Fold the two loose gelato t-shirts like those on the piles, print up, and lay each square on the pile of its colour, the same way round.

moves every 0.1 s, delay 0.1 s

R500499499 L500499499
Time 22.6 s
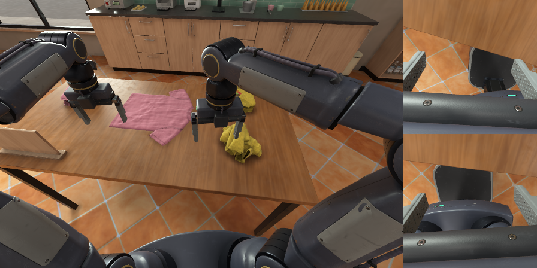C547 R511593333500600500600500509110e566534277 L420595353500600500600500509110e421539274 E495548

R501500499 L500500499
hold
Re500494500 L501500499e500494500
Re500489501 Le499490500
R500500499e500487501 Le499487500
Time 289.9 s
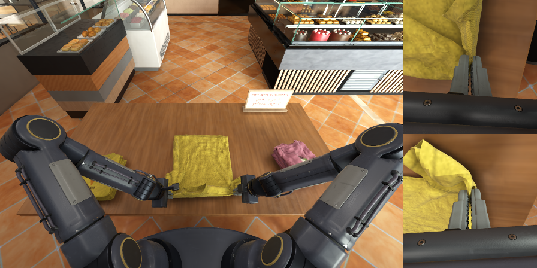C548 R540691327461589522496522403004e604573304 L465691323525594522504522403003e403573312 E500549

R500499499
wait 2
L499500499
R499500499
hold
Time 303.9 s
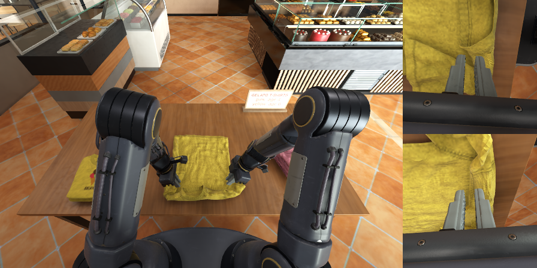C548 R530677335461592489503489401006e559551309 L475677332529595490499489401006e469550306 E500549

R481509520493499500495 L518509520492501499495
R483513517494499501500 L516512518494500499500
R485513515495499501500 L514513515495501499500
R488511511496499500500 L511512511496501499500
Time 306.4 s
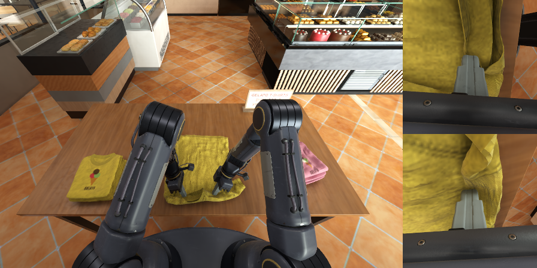C548 R516695326462587468507468406000e546569325 L480695324529590467496467406000e477569320 E500549

R500500474498499500500 L499500475497500500500
R501500476497500500500 L499500476497501500500
R501500479 L500499478498501500500
R501499481498499500500 L500499482498500500500
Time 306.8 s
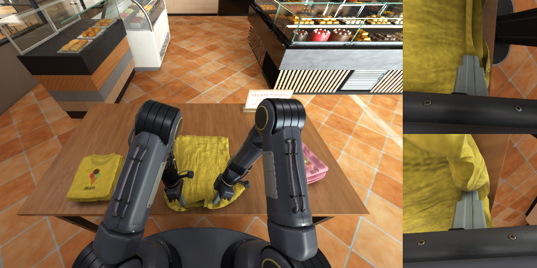C548 R516695315462585464507464407000e548568325 L480695313529588463495463407000e475567319 E500549

R501499486 L500499487
R500499490 L500500491499500500500
L500500494
hold
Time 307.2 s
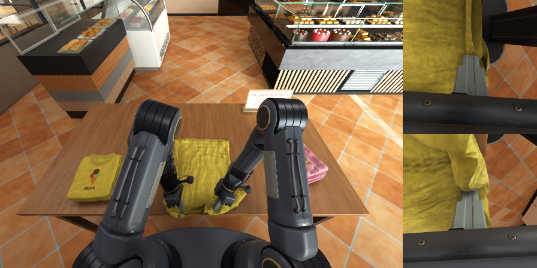C548 R516695310462585463508463408000e549568325 L480695308529588462495462408000e475567319 E500549

hold
R500500499
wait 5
R500499495499500500500 L499499495499500500500
R500498490497500500500 L499497490498501500500
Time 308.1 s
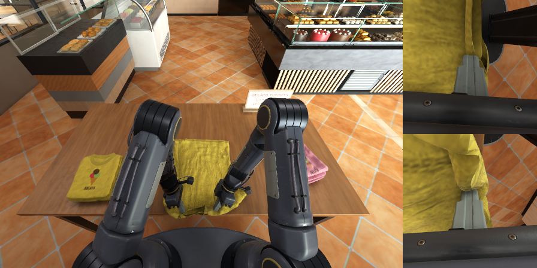C548 R516695309462585462508463408000e549568325 L480695308529588462495461408000e475567319 E500549

R500496483496499500500 L498494485496501500500
R501493480495499500500 L498491484495501500500
R503485481496498500500 L496484484495500500500
R506478486498497501510 L493478487496499500510
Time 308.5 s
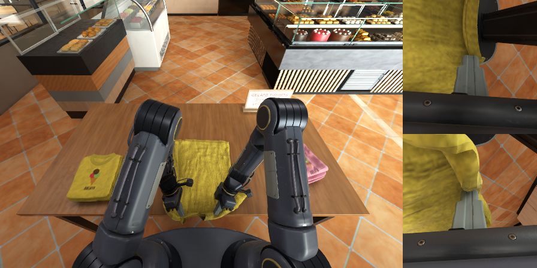C548 R516694304463582458509458410000e548568324 L479693303529586457494457410000e476566318 E500549

R511473494502494501509 L488474494499496501509
R517472501506492502512 L483474502502494502512
R522474506508492502500 L481476506503494503500
R526478507508493502509 L480478508503495503507
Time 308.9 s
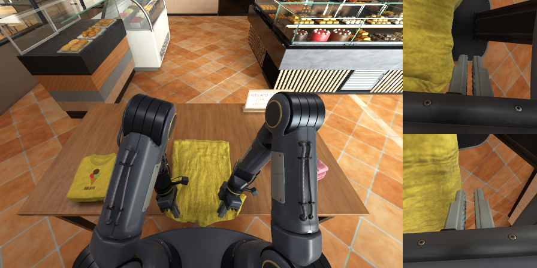C548 R521683301464583457517460410008e551558316 L475683301530585457499455411010e473558312 E500549

R528480509508493502500 L480480509503494503500
R529481508508493502504 L479482510503494502513
R529482509509492501500 L478483510504494503500
R529483509510491500505 L477484511505493503504
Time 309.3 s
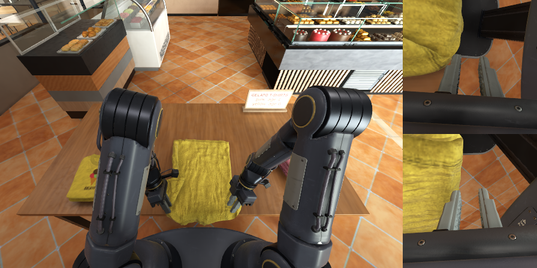C548 R532675305466587464527472408021e559548306 L466675305530588463508459409022e469550306 E500549

R529484510510489500500 L476484511505492504500
R529485510511488499504 L474485511505491504504
R528486511511488499500 L475486511505491504500
R528486512511488499504 L475486511505491504504
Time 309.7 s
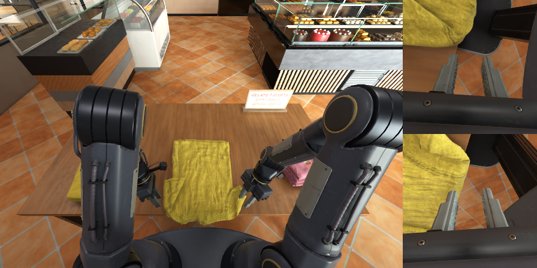C548 R544668309470591472541486410030e565542295 L456668310529592473521467408030e464545300 E500549

R528487512511488498500 L474486512506491504500
R529488513511488498504 L473487512506491504504
R529488513511488499500 L472489513505491504500e489494491
R529489514511488499503 L472490513505491504504e489495493
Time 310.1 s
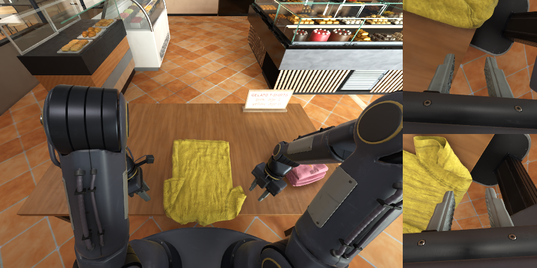C548 R556663315476595482556499417038e570539286 L445663315527595484534475409038e460541294 E500549

R527491513511489499500 L473491512505491504500
R525492513510490499500 L474491512505492504500
R522494511508491499500 L477493510504493503500
R518496510507492499504 L481495508503494502503
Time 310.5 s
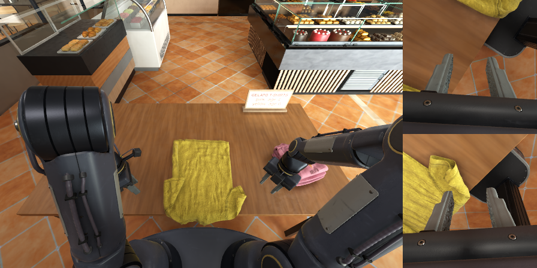C548 R569658321479598495570511429041e575538279 L433658321522597495548485413042e455539292 E500549

R513497507505494499500 L486497507503496502500
R509498504504496499500 L490498504502497502500
R505498502 L494499502
hold
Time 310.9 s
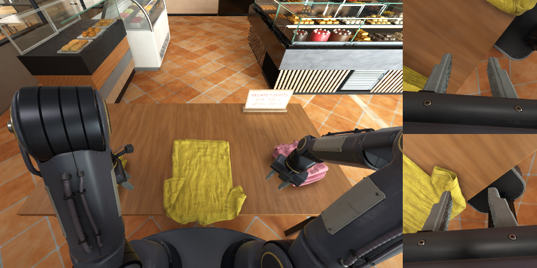C548 R574658324480598499575515436045e577538278 L428657324520598499553489416045e454539292 E500549

hold
hold
R498500505501499500500 L502500505501498500500
R495500513503497499500 L504500513502495500500
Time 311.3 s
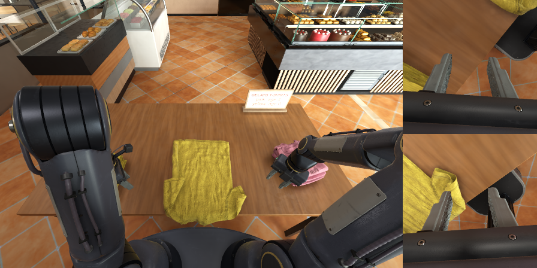C548 R574657325480598500575515436045e577538277 L427657324520598500554489416045e454539293 E500549

R492501524505495498500 L506501523503492500500
R489502531506494497500 L507501529503489500500
R485503539507492497500 L510503538504486500500
R483504544508491496500 L512505544504484500503
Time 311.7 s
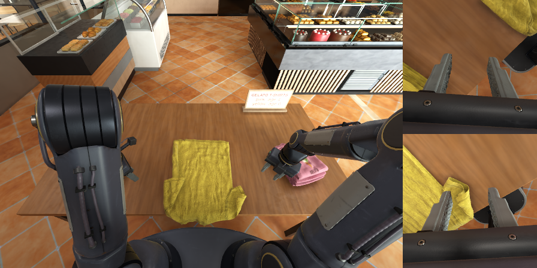C548 R570658336483598505580517443045e575539282 L430658335519598506564492424045e457541296 E500549

R482506546509490496500 L514507546505483500500
R482508547510490496500 L516508547506483499500
R482509545510490496500 L516509545506483499500e514516517
R481510545510490496500 L516510545505482500500e516518518
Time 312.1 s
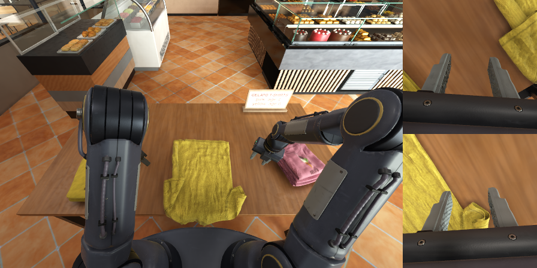C548 R563661355487598516588518457045e571543294 L436661354517597517580496441048e464547304 E500549

R480511545510490496500 L517511546505482500500
R481511544510489496500 L517511545506482500500
R481512541509490495500 L518512543506483499500
R480513540508490495500 L520514543505484498500
